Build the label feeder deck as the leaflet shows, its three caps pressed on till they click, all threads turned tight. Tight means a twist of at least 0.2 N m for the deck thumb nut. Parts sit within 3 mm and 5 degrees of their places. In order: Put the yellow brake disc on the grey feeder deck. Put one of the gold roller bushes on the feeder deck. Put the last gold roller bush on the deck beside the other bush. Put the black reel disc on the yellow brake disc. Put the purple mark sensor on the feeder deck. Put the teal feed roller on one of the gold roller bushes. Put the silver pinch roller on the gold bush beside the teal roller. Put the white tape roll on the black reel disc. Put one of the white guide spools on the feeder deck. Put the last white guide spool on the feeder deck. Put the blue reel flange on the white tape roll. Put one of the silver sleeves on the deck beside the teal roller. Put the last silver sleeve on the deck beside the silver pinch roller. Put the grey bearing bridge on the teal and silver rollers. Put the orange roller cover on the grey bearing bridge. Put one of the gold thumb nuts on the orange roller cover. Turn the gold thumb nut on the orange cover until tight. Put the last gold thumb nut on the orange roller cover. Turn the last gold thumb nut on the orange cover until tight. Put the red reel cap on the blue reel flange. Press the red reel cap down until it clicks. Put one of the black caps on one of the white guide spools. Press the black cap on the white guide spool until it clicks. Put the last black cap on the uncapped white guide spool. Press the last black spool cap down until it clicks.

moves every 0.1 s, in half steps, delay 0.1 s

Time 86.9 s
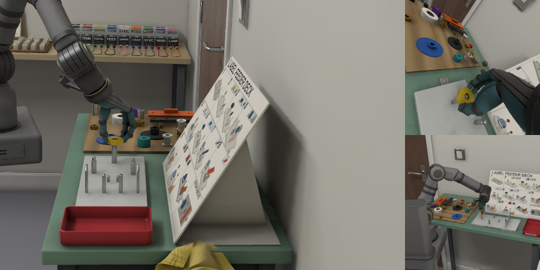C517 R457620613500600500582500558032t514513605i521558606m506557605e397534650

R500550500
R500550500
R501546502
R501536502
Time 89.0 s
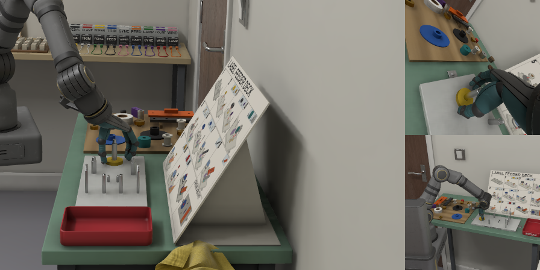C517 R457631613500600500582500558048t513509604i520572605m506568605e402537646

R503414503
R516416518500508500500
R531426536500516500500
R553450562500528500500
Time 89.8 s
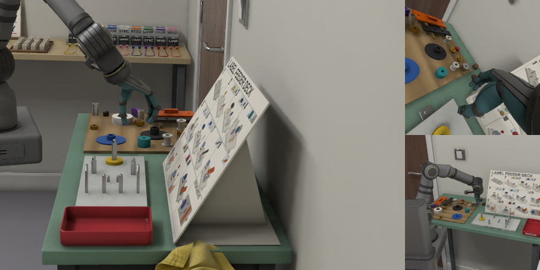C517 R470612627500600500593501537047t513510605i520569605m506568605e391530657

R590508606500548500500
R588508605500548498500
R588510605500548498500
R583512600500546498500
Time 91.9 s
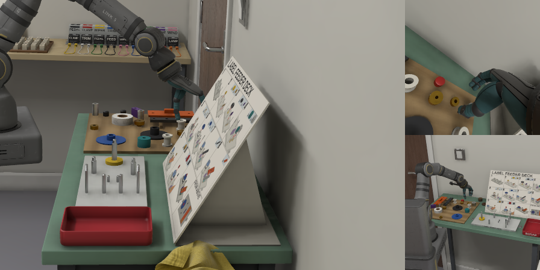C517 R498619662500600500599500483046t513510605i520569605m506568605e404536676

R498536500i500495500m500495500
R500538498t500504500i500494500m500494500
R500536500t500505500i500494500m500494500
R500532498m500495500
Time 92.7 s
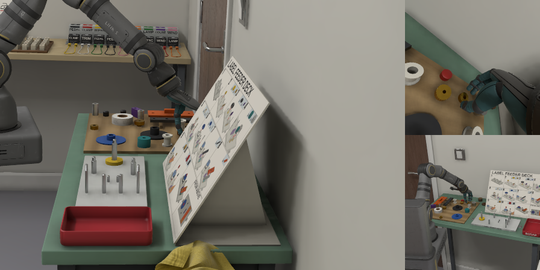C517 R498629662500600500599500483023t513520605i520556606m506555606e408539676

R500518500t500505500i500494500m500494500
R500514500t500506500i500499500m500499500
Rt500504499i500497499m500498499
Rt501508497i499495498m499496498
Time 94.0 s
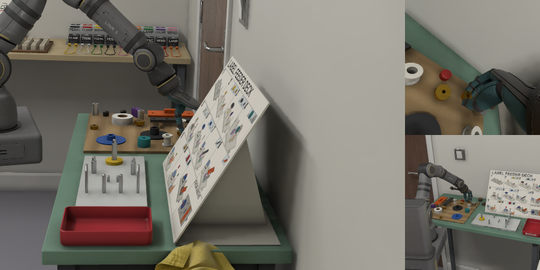C517 R498627661500600500599500483014t513524605i520551606m505550606e406538676

R448456408500516502500
R439474385500518502500
R437484376500520500500
R438486370500520500500
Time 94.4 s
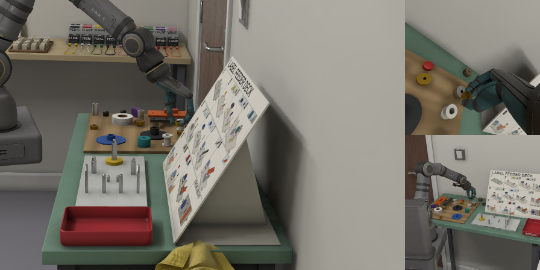C517 R490618648500600500597500475014t513524605i520551606m505550606e399533672

R440488371500522500500
R443488369500522500500
R445490368500522500500
R445488366500520500500
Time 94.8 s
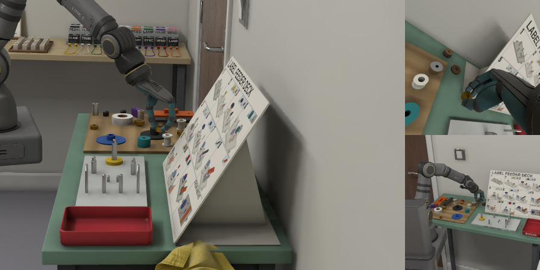C517 R481616629500600500594500465014t513524605i520551606m505550606e394530665

R447488366500520502500
R447488366500520502500
R447488368500522500500
R447488366500522500500e522514466
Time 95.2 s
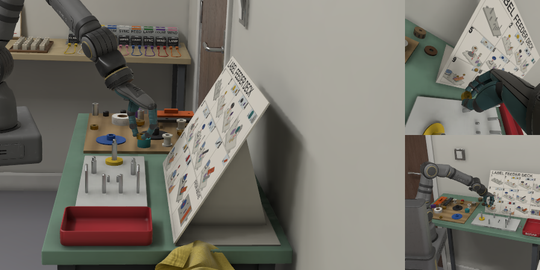C517 R471614604500600500588500453014t513524605i520551606m505550606e394531659

R447490368500522500500
R450492373498520500500i498492497
R453500384498518500500
R461514404498514500500
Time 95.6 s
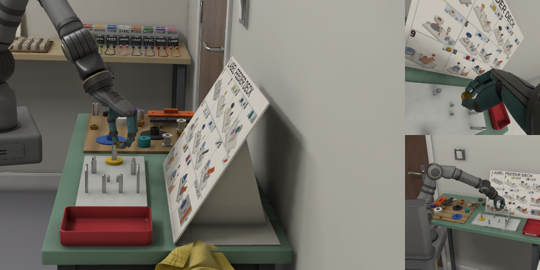C517 R462612582500600501582501442014t513524605i520551606m505550606e398533653

R471530430500512500500
R483542459
R492546482
R499534496
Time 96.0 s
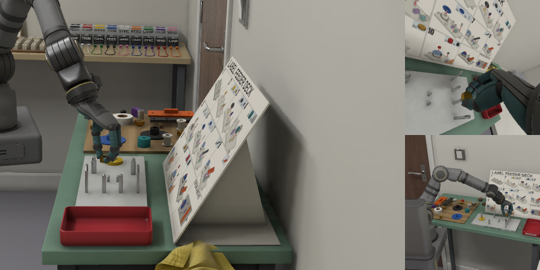C517 R456616568500600501577500436014t513524605i519551606m505550606e401537645

hold
hold
hold
hold
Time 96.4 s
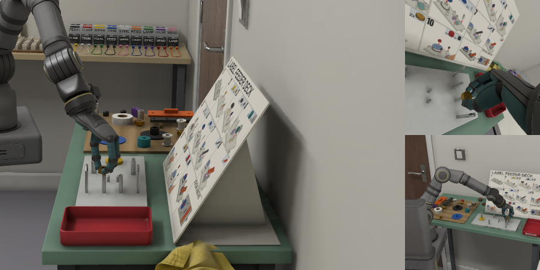C517 R456620567500600501577500436014t513524605i519551606m505550605e402538644

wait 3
R501498502
hold
hold
R502500500
hold
hold
R502500499
R503502497
R503506497
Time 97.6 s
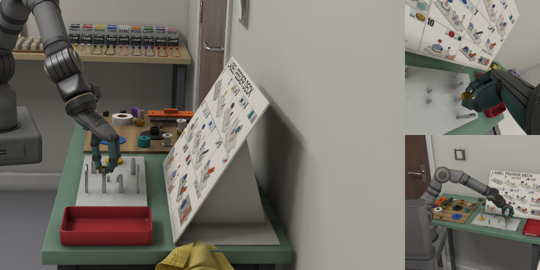C517 R456620567500600500577500436014t513524605i519551606m505550606e402538644

R500510498
R500516500
R500522500
R502532500
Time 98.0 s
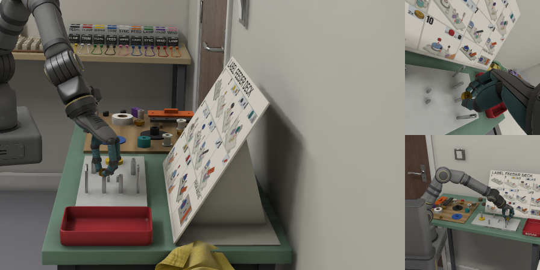C517 R457622567500600500577500436014t513524605i519551606m505550605e403539643

R502542500
R500544500
R502542500
R500528500
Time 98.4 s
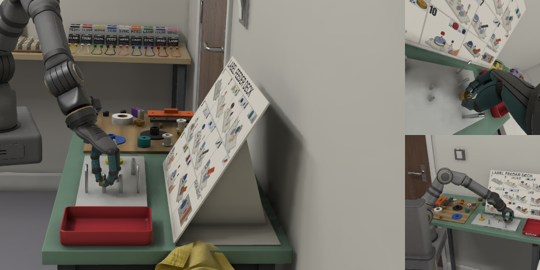C517 R457628567500600501577500436014t513524605i519551605m505549605e404541641

hold
hold
hold
hold
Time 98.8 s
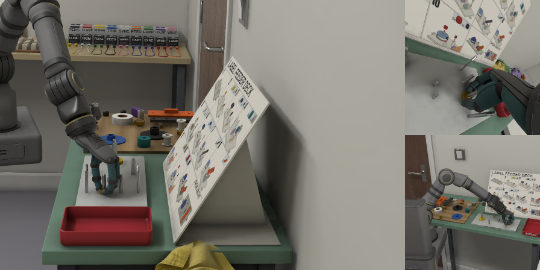C517 R457631567500600500577500436014t513524605i519551605m505549605e404542639

hold
R502502500
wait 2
Rt500509498i499495499m500497499
Rt500503499i500498499m500499499
Rt500499500i500501500m500501500
Rt500499500i500501500m500501500
Rt500499500i500502500m500502500
Rt500498500i500503500m500503500
Rt500495500i500506500m500508500
Rt500489499i500511500m500513500
Rt501488499
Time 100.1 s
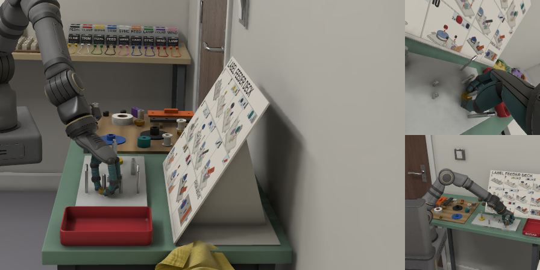C517 R457632567500600501577500436020t512521605i520554606m505552605e404542639

Ri500507500
R500500500t501500500i501505500m501502500
Rt500504501
R500496500
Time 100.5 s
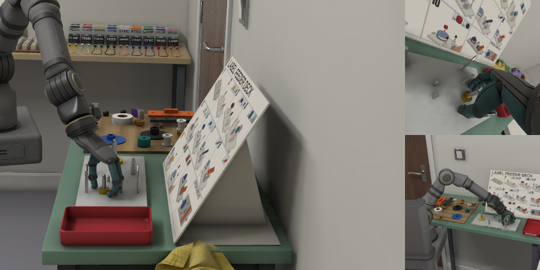C517 R457632567500600500577500436042t513510604i520564605m505564605e404542639

R501476502
R501452502i500499500
R502426500i500498500
R500412502
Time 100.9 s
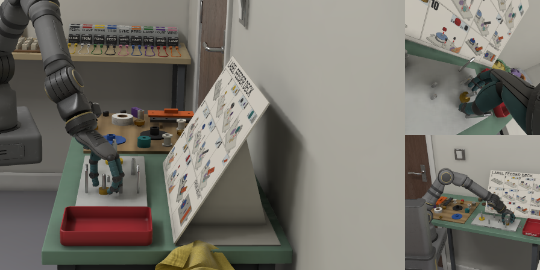C517 R457629567500600500577500436038t513514605i520566605m506564605e404541640

R500408510500502502500
R498412526500506502500
R494434560500510500500
R490460592500516500500
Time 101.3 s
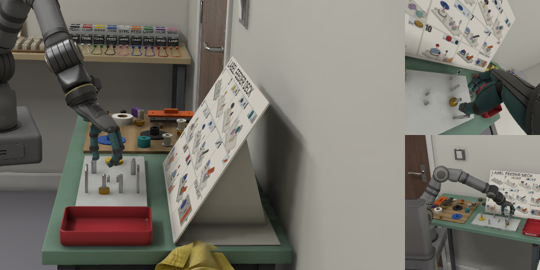C517 R456614568500600500576500435037t513515605i520564605m506564605e401537646

R488488620500520500500
R488504631500522502500
R490512621500520500500
R492512603500518500500e431480529
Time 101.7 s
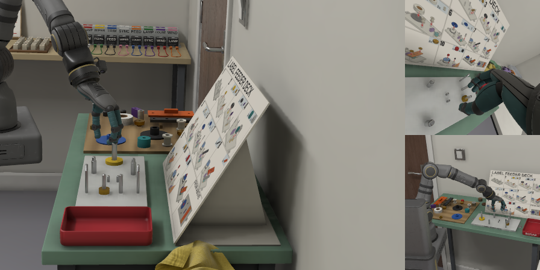C517 R454609585500600500569500428037t513515605i520564605m506564605e391530659

R493514591502516500500e427486497
R492516593501516502500e417490468
R491516601502516500500e417496458
R490512611500518500500e429500463
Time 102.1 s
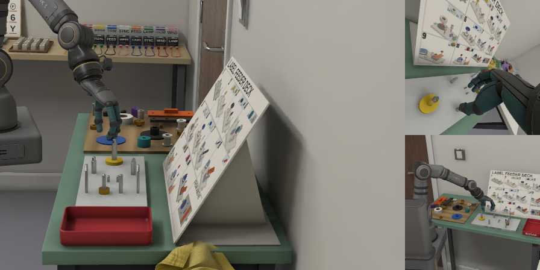C517 R452612602499600501562501421037t513515605i520564605m506564605e379527661

R488510620498522500500e446502477
R486512630498524500500
R480514635498524500500
R476516636500524500500
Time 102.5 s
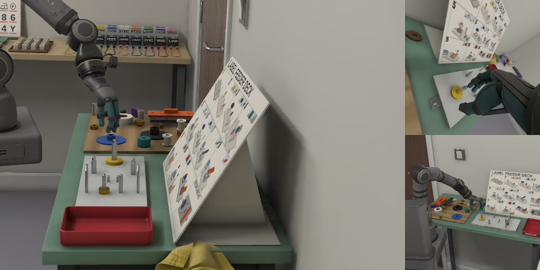C517 R450614622499600500552500415037t513515605i520564605m506564605e368527656

R470518637500524500500
R468518636502526500500
R463520637502526500500
R462520635502524500500
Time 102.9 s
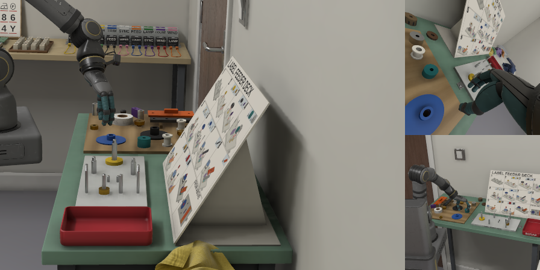C517 R445617645500600499540499408037t513515605i520564605m506564605e368527657

R460520634501524502500
R463522629501524502500
R466530617503522503500
R473538598504518501500
